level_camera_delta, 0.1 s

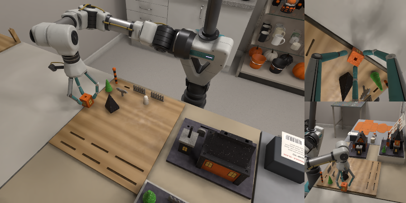R -295 590 565, -2 100 0, 40 0 92, 55, tips 0 -34 199, 29 17 199, -30 17 200. Base. Camera 651, 1 74 68, 100 -1 0

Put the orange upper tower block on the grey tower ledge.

R500510500500500500493t500505500i494496499m506496499 B500500500
